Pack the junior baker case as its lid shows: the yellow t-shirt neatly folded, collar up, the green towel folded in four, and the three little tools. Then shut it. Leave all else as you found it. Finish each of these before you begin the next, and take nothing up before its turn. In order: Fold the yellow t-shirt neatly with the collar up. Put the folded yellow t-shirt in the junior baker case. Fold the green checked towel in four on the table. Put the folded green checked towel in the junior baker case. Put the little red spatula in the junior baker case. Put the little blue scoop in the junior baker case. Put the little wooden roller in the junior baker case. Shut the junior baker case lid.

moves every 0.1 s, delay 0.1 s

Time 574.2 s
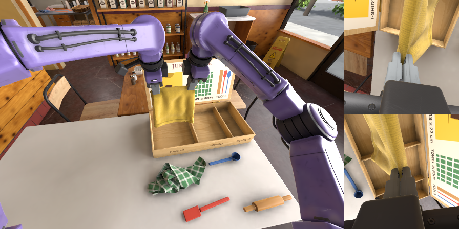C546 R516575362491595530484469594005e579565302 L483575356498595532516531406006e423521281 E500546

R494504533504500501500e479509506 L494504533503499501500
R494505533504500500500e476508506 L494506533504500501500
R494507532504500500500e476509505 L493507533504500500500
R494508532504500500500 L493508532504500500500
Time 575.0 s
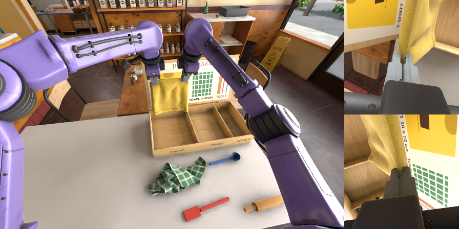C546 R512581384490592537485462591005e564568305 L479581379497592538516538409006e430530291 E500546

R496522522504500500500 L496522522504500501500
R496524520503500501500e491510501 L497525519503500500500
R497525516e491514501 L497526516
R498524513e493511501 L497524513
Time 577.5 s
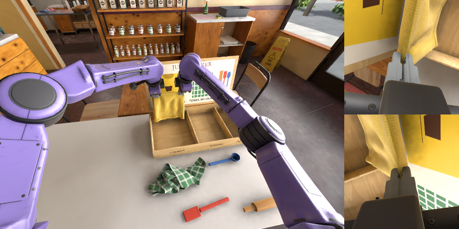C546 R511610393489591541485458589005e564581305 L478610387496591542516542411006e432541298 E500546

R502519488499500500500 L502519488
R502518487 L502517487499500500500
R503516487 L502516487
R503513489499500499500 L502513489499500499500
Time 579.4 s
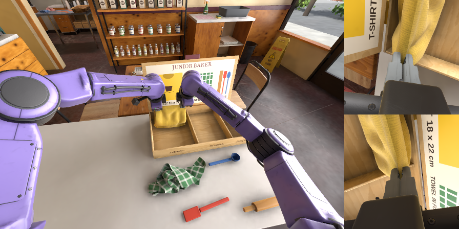C546 R513622381490592538485461591005e575591301 L480622376497592539516539409006e429539297 E500546

R503513481497500499500 L503513481497500499500
R503514481497499499500 L503513481497500499500
R503514481497499500500e510510495 L503514481497499499500
R503515481496500500500e509511494 L503514481497499500500
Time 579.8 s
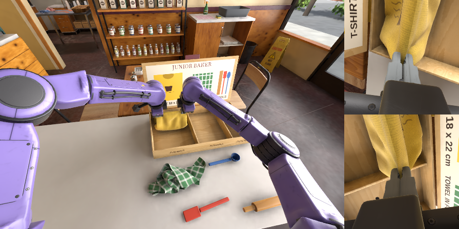C546 R514627374491593535485464592005e579594300 L481627369498593536516536408006e429538296 E500546

R504515482496500499500 L503515482496500500500
R503515482496500499500 L503515482496500499500
R503516483496500499500 L503516482496500499500
R503516483496500499500 L503517482496500499500
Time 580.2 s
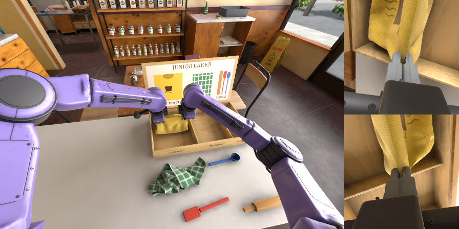C546 R515632368491595531485468594005e582597298 L482633362498595532517532407006e429538296 E500546

R503517483496499499500 L503517483496500499500
R504517483496499499500e507510494 L503517483496500499500e499506503
R503517483496500499500 L503516483496500499500e499506503
R503517483496500499500 L503517483496500499500e500506503
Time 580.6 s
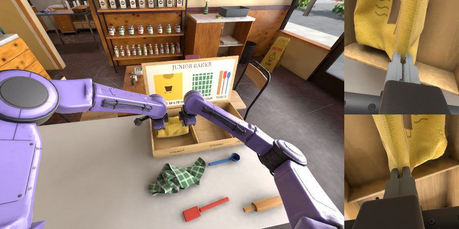C546 R516639362492596526484473595005e585600296 L483638356499596527517527405006e429540297 E500546

R503517483496500499500 L503517484496500499500e501506503
R504517484495500499500 L503518484495500499500e501507504
R503518484495500499500 L503517483495500499500e501507504
R503518484495500499500 L503517484495500499500e501507504
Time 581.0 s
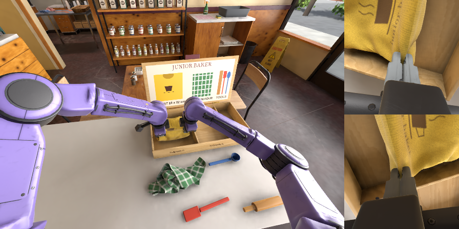C546 R517645356493598521484478596005e587602294 L484645350500598522517521404006e429542298 E500546

R502519484495500499500 L502518484495500499500e501508504
R503518484495500499500 L502518484495500499500e501510505
R503517486495499499500 L502518485495500500500e501509504
R503516487495499499500 L503516487496500500500e501509504
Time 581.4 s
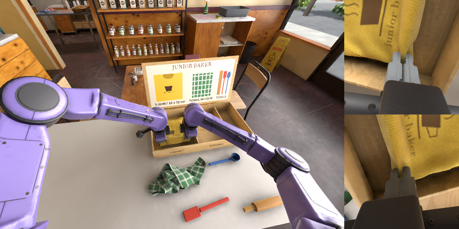C546 R518651351494599515484484597005e588604292 L485651345501599516517516403006e430545299 E500546

R502514490 L502514489497500500500e501507503
R501510492497500500500 L502510492497500499500
R501506495
hold
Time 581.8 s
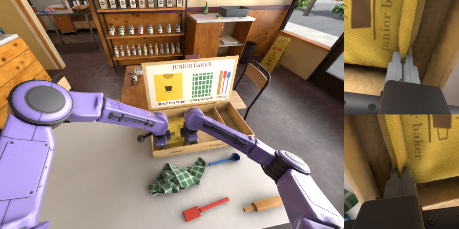C546 R519655348494599512483488598005e589606291 L486655342502599513517512402006e430547301 E500546

hold
hold
R500500500
R500500500500500500517 L500501500500500500516
hold
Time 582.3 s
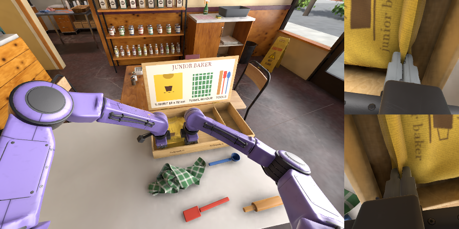C546 R519655347494599511483488598016e589606291 L486655342502599512517512402022e430547301 E500546

hold
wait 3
R500496498 L500496498
R500491496 L500491496
R501484495 L500484495
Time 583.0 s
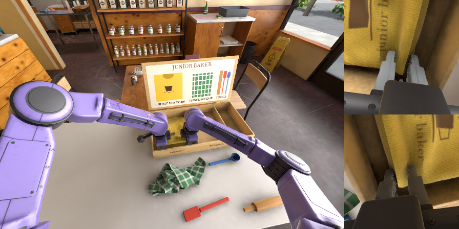C546 R519655347494599511483488598022e590605291 L486655341502599512517512402022e430546300 E500546

R501479496 L501479495
R501475496e503489504 L501475495
R501473496499500499500e502488504 L500473496
R502471496e502486505 L499471496499500500500
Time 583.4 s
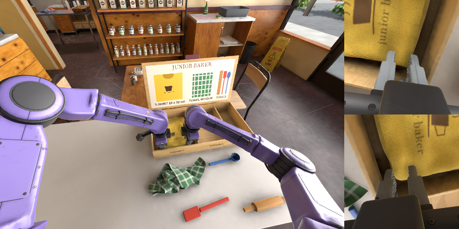C546 R519647345494599512483488598022e591601292 L486647340502599513517512402022e428541297 E500546

R503470497498500500500e502485505 L498470496498500500500
R504471497498500500500e503484505 L497471495
R505471497498500500500e503484504 L497472495498500500500
R505473495498500499500e503483504 L497472494497500500500
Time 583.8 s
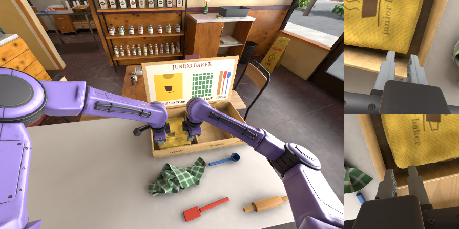C546 R520637344495599510483490598022e592596293 L485637338502599511517511402022e424536294 E500546

R505473494497500499500e503482504 L497473493497500500500
R506474492497500498500e503481504 L496474491496500500500
R508474491496500498500e505482502 L496475488496500501500
R509475488496500498500 L496475486496500501500
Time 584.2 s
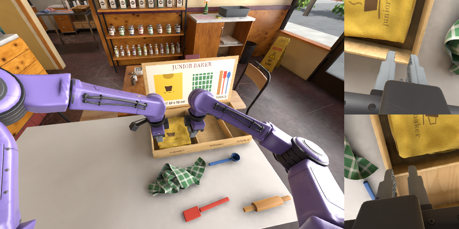C546 R522627342496600507483493598022e594589294 L484627335502600507517507402022e421532290 E500546

R510476487496500498500 L496476484496500501500
R510477485497500498500 L496477483496500501500
R510479485497500498500 L495480482496500501500
R509484487497500498500 L496483485497500501500
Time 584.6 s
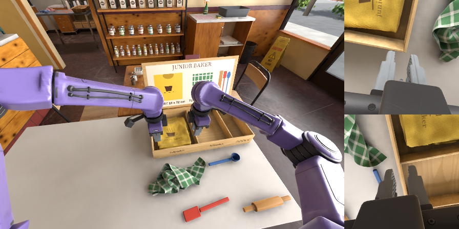C546 R526618337498600503483497599022e597582294 L482618330501600503517503401022e418528286 E500546

R507488490 L497488488
R504493494 L498493493
L499497497499500500500
hold
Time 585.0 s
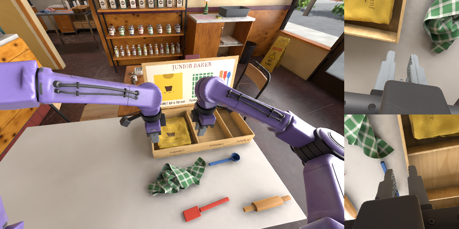C546 R528614334500600501483499599022e599579293 L481614326500600501517501401022e416526284 E500546

L500500500
hold
R501500500500501500528 L500501500500500500528
R501501503500503500500 L498501503500497500500
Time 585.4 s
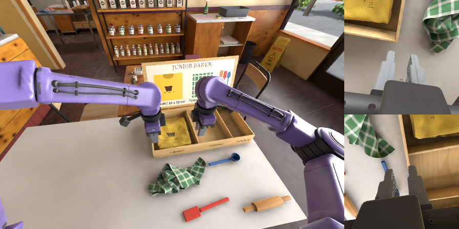C546 R528614334500600500483500599023e599579293 L481614326501600500517500401022e416526284 E500546

R502502507500507500500 L496502506500494500500
R502504512501511501500e498504501 L493503511501489500500e499502501
R503505515502515501500e499505501 L491505514502486500500e499502502
R504507517502518501500e498504501 L489506517502483500500
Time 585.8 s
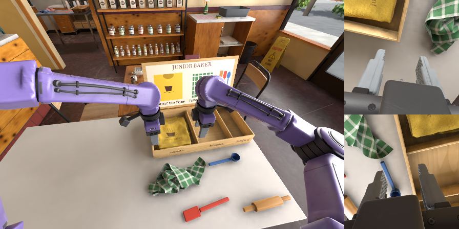C546 R529615337499600501493499600050e599580293 L480615328500600501526501403050e416526284 E500546

R504507519502519501500e498503501 L488507518502482500500
R504508520503520502500e498503501 L488508519502481500500
R503508520503520502500e499504500 L489509519503481499500
R503509520503520502500e498502501 L490509518503481499500
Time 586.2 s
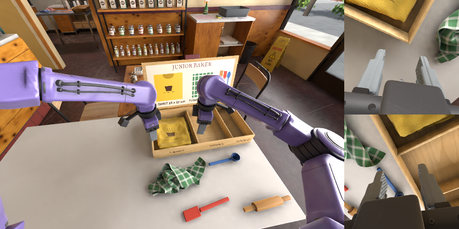C546 R530618343498600504517497599050e598581294 L476618335500600503547503412050e417527285 E500546

R503509519503520501500e496503502 L490509518503481499500
R502509519503520501500e496503502 L490509519502481500500
R502509519502521501500e494504503 L490510519502481500500
R501510520502521502500 L492510519502481500500
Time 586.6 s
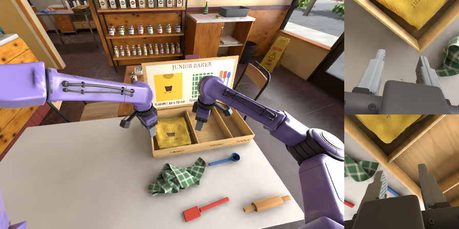C546 R531621350498600508541494591050e596582295 L472621342500600506566505425050e420528287 E500546

R501510519503520502500 L492510519503481499500
R500511519503519502500 L493510518503480499500
R500511519503519502500 L493510518502480498500
R499511519502519503500 L493511518502480498500
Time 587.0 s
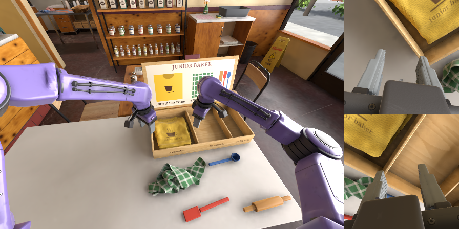C546 R531625357498599511563493578050e593583296 L469625348499600509583506444050e423529288 E500546

R500512519502519504500e493506503 L493512518502480498500
R500512519503519504500e494507502 L494512519502480498500
R500513518503519503500e492507503 L494513518502480498500
R499512518503519503500e491507503 L494513518502480498500
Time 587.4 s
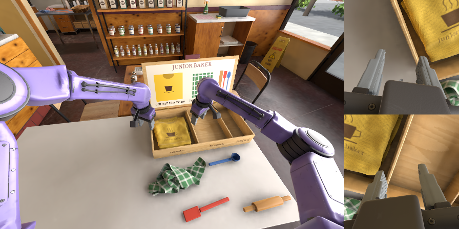C546 R532629364497599514580494560050e591584297 L467629355499599510594504466050e426531291 E500546

R499514518502519503500 L494514517502480498500
R498514519503519504500 L495514518502480498500
R499514519503519504500 L495514518502480498500
R498514517503518503500 L496514517502480498500
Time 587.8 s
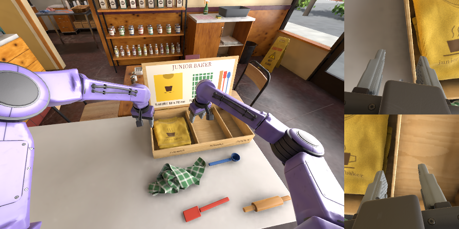C546 R531635371497599517592496539050e587587298 L465635361499599512600502491050e431535294 E500546

R498513516502516503500 L496513515502482498500
R498511513502513503500 L497511512501485498500
R499508510502510502500 L498508510501489499500
R499504505501506501500 L499504506
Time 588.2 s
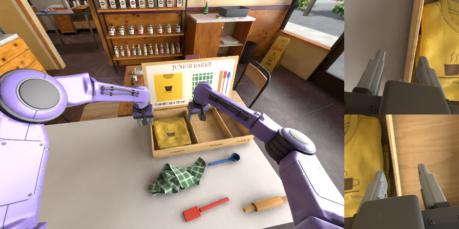C546 R531639377497598520598499521050e584587300 L464639367498599513599500513050e434539297 E500546

L500502502501497500500
R500500500
hold
R500500500
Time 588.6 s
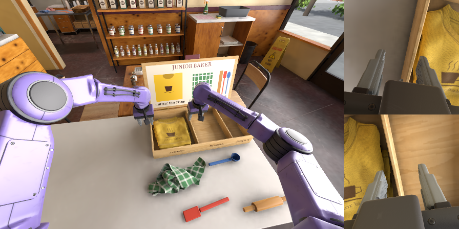C546 R530640378497598520599499517050e583587300 L464640368498599514599500517050e434539297 E500546

R500500501 L500500501
R501501503e497505500 L500501503
R501503506 L500504505
R502508508 L499507506
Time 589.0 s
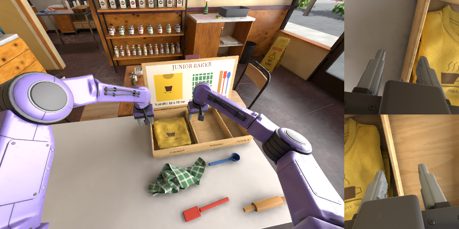C546 R531640379497598520598499517050e582589300 L464641369498599514599500517050e434540298 E500546

R501511509 L499511507
R500515507 L499515506
R500517505 L500518505e498516507
R500520503 L500520503e499515506
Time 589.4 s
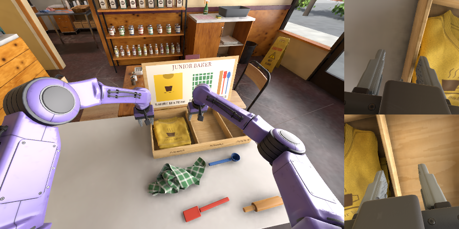C546 R531645381497598520599500517050e580590300 L464645371498599514599500517050e435545300 E500546

R500521502 L500521502
R499522501 L500521501
R500521500 L500521500
R500519500 L500519500
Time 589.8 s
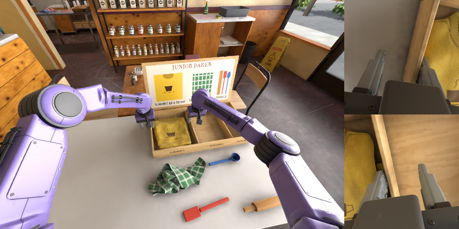C546 R531653382497598520599499517050e578593300 L463653372498599514599500517050e436550302 E500546

R500517500 L499518499
R500514500 L500515500
R500511500 L500512500
R500507500e499506498 L500507500
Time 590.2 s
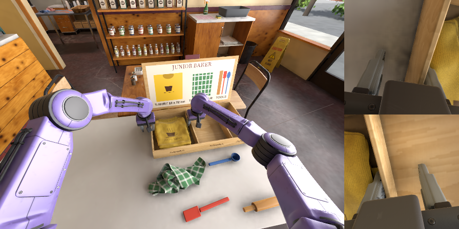C546 R531658382497598520599500517050e577594300 L463659372498599514599500517050e437554303 E500546

hold
hold
hold
L501500500
R498500499 L502500500
